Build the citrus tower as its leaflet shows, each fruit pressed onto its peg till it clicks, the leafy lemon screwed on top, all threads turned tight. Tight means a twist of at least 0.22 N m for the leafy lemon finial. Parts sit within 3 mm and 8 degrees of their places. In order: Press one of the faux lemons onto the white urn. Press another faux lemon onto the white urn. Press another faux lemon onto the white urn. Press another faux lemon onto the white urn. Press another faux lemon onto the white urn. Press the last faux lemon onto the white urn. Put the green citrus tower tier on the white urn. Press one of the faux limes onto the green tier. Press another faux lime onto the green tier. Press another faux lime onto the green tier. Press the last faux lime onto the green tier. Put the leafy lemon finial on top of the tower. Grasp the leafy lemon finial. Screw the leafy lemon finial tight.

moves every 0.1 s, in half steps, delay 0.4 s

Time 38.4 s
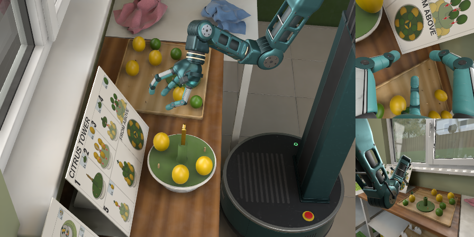C548 R495795547434573483451474583064t500459652i535520652m465520652e583779581

R493506574502538500500
R493506574504538501500
R493506576504538499500
R491506575504538499500
R491506575504538501500
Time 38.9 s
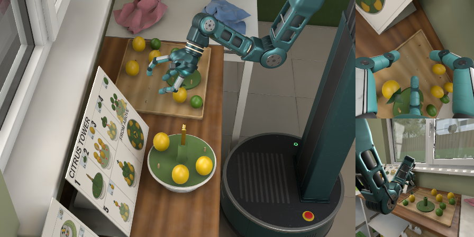C548 R493797567433574506481475595064t500459652i535520652m465520652e587780584

R491506573504538501500
R493506576504538501500
R492508578506536499500
R490508577506536499500
R490508577506538499500
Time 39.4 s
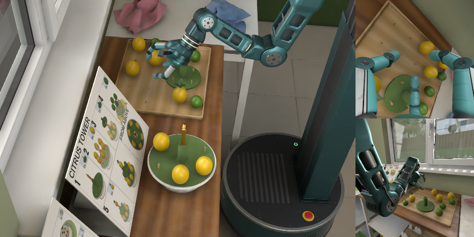C548 R490799590441574533517472594064t500459652i535520652m465520652e587780586

R492510578506538499500
R492514578506536499500
R494522564504528499500
R495526546504520501500
R499520522502510500500
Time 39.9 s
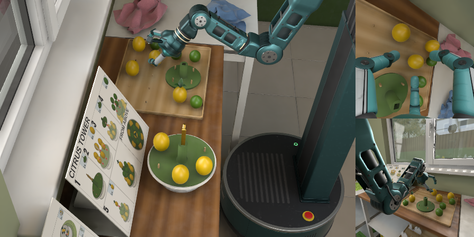C548 R488801611456572554547467582064t500459652i535520652m465520652e583779588

R501508506502504500500
R500500500
hold
R500502500
R500518500
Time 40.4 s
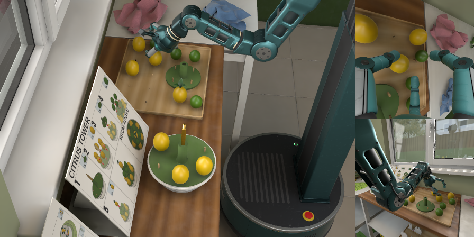C548 R488805621466571562559465573064t500459652i535520652m465520652e580778590

R500536500
R500548498
R500552498
R500550500
R500544500
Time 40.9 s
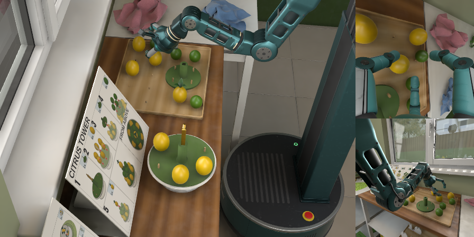C548 R488808621466571562559464573064t500459652i535520652m465520652e581778590

R500526500
hold
R500500500
Rt500503500i498499500m502499500
Rt500508500i493496500m507496500
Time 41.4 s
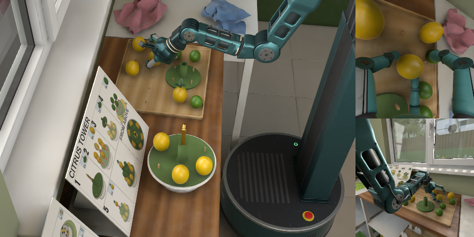C548 R488820621466571562559464573064t500459652i535520652m465520652e583779589

Rt500512500i490494500m510494500
Rt500512500i490494500m510494500
Rt500501500m501500500
Rt500505498i496498498m508496497
Rt500510495i491495495m515492494
Rt500515494i487493493m519489492
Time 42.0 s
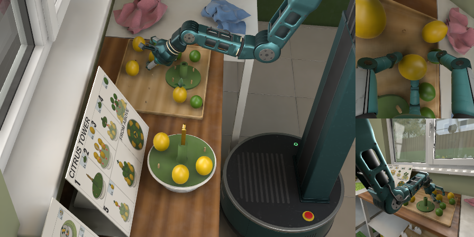C548 R488820621466571562559465573051t500466653i528516652m470518653e583779589

R500496500i488493495
R500478498i489494496
R501456494500498500500
R506440473498492500500m517489493
R512436445498484500500
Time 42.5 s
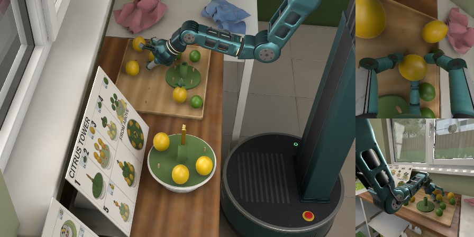C548 R488820621466571562559464573047t500467652i524514651m470517652e583779589

R520444420498474500500
R524454407498468500500
R525462401496466499500
R525466399496466499500
R526468397496464499500i489495496m517489493
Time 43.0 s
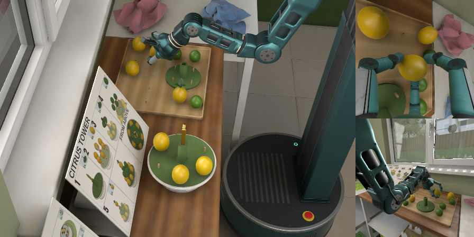C548 R489808613461571558553465578047t500468652i524514651m470517652e585779587

R526470397496464499500i489495496m517488493
R524474396496464497500i489495496m517488493
R524478394496462497500i489495496m517488493
R524480394498462500500i489495497m517488493
R526484397498462500500i489495497m517488493
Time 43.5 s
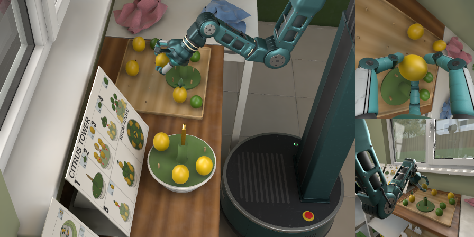C548 R496798587445573541526468591047t500468652i524514651m470517652e591781584

R526488395498462500500i489495497m517488493
R524490396500462500500i489495496m517488493
R524492396500462500500i489495496m517488493
R524494396500462500500i489495496m517488493
R526494397500462500500i489495496m517488493
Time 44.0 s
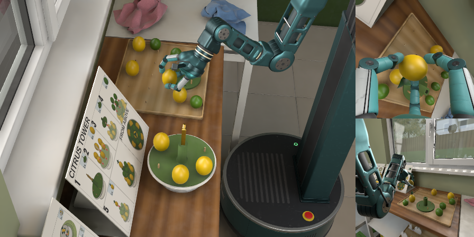C548 R502793559435574520494469595047t500468652i524514651m470517652e592781580

R525496399502462500500i489495496m517488493
R525504401502462500500i489495496m517487493
R522512406504464501500i489496496m517487493
R518526432502474500500i489496496m517487493
R512534459502484500500i489496496m517487493
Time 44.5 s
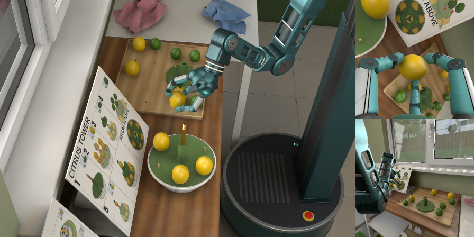C548 R509791532432573498463468587047t500468652i524514651m470517652e589780574

R507528483500492500500i489496496m516487493
Ri489496496m516487493
Ri489496496m517487493
Ri489496496m517487492
R500502500t499517494i485493494m521484490
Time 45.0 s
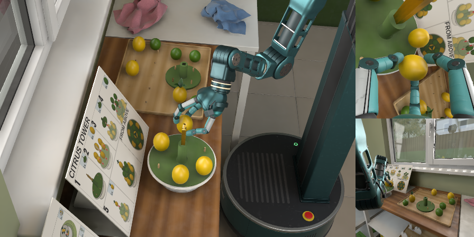C548 R513797513434573484444465575047t500468652i524514651m470517652e589779570

R498510500504500501500t499528488i472486485m534477480
R496522499508500501500t500534483i465482477m541473471
R496526497t499534482i465482477m541473470
R498526500504500503500i466483478m541473470
R502526500i467483479m541473470
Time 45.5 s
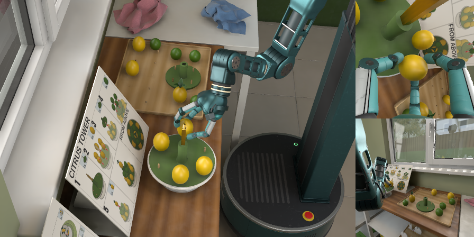C548 R513798513433573484444465575046t500468652i524514651m471517652e589779570

R502528502i467483479m541473470
R502528502i467483480m541473470
R502528502500500500500i467483479m540473471
R500530502503500494500t499533484i467483480m540473472
R497524504504500488500i465480476m541476474
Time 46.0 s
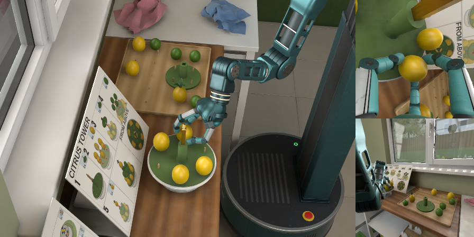C548 R513805513432572487445462574044t500469651i523513650m471517652e591780571

R499514504503500490500
R501504504503500496500
R501496504502502500500
R501492504
R501490504500500502500
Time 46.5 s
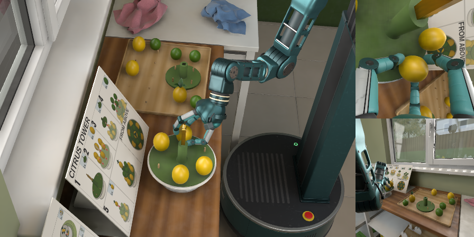C548 R513805512434574486443463574044t500469651i523513650m471517651e590779570

hold
hold
R502496502t500526489i474485484m533481482
R502498502t500509497i490494496m512493496
R501500504t500499500i500500501m500500501
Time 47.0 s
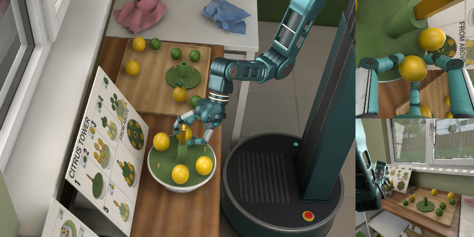C548 R513805512434574487443463574044t500469651i522513650m470517652e590779571

Rt500499500i501500500m499500500
Rt500499500i501500500m499501500
Rt500499499i501501499m499501499
Rt500495500i506503500m496502500
Rt500493500i510506500m496503500
Rt500493501i510506501m498501500
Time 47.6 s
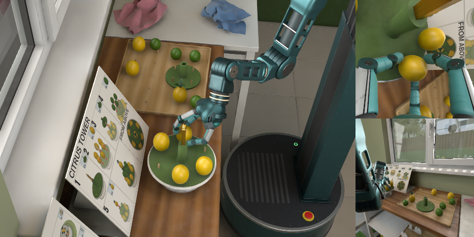C548 R513805513433573486444463574049t500466652i524514651m468518653e590779571

Rt500498501i506503501
hold
R500496498
R500474500500502500500
R502452502498504500500
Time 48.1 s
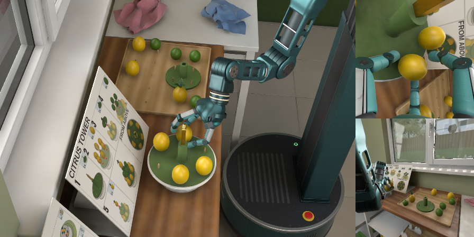C548 R513805513433573487444462574065t500459652i535520652m465520652e590780571

R502434514492512497500
R502432529487522494500
R497444544485530492500
R494464556485534492500
R486480567487534494500
R478492576488536496500
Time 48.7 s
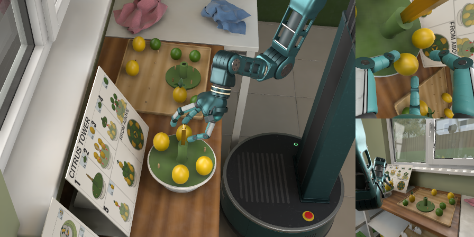C548 R513794515434574488448466578064t500460653i535520652m465520652e588779570

R471500585492538497500
R468506590494538497500
R465508596496538497500
R465510598496538499500
R463512600496538499500
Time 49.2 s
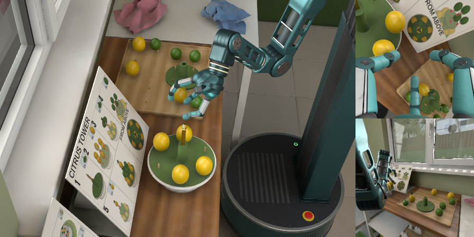C548 R509788534436577500476480595064t500460653i535520652m465520652e588780574

R463512598498538500500
R463512598498538498500
R461512597498538500500
R459512599498538500500
R461514599498538500500
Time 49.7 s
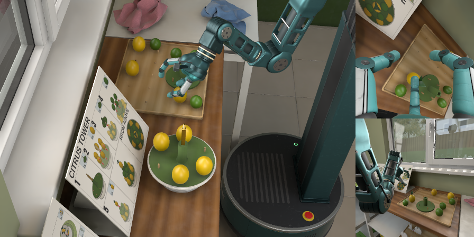C548 R501790557440578516505484599064t500460653i535520652m465520652e588780580

R463514598498538500500
R463512598498538500500
R463512600500538498500
R462514602500540498500
R462516602500538498500
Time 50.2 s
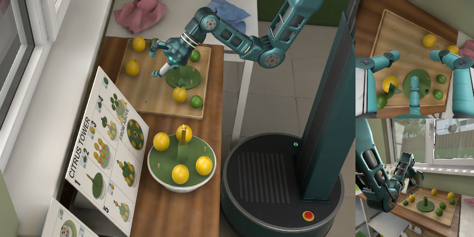C548 R491794583450580533538486591064t500460653i535520652m465520652e582778584

R462514602500538498500
R462514602500538498500
R462516603500538500500
R464518602500536500500
R467520596500532500500
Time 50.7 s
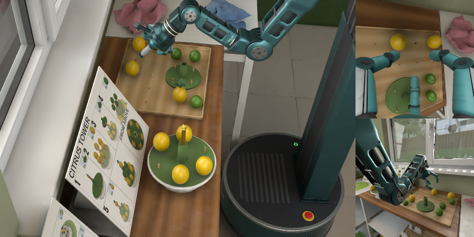C548 R480798613468581549569485571064t500460653i535520652m465520652e572774590

R474524575500524500500
R484528550500516500500
R492518523500508500500
hold
R500500500500500502500
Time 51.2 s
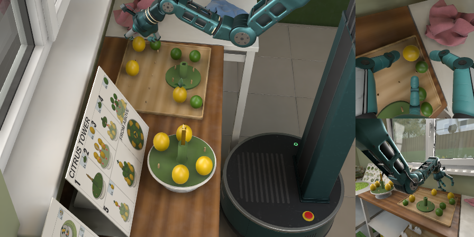C548 R472803638485582555587485547064t500460653i535520652m465520652e559765598

hold
R500500500
hold
hold
hold
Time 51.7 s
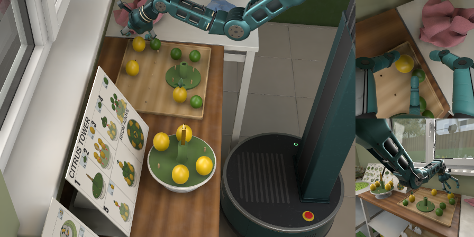C548 R471806641487582556589485543064t500460653i535520652m465520652e558764600

R498500498
hold
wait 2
R500518500
R502536500
R502550500
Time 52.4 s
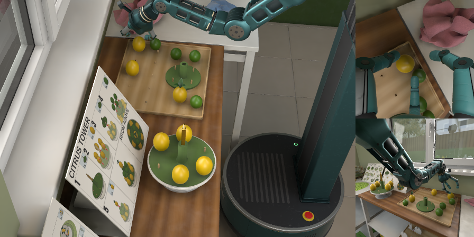C548 R471805641486582556589485544064t500460653i535520652m465520652e558764600

R502552500
R502550500
R502544498
R500526498
hold
